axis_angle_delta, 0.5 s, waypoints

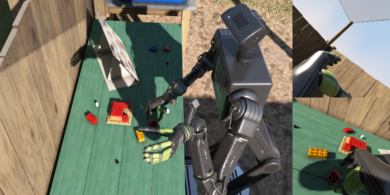R 367 -97 45, 11 28 -96, 98 -18 6, 29, tips 15 17 124, 15 78 125, 7 44 74, -10 41 66, -21 39 59. L 433 445 622, 98 9 16, 14 -92 -35, 96, tips 15 12 123, 21 -106 124, 4 -106 125, -13 -107 122, -28 -104 102. Base. Camera 457 1074 1512, -3 -67 -74, -100 3 2

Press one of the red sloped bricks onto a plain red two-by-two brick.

right position: 0.0 -0.6 0.4; rotation: 0.37 0.06 0.93 21.0; gripper: 2.9; thumb: 0.0 0.0 0.0; index: 0.0 0.0 0.0; middle: 0.0 -0.1 0.0; ring: 0.0 0.0 0.0; little: 0.0 0.0 0.0
left position: 0.0 0.0 0.0
base: 0.0 0.0 0.0
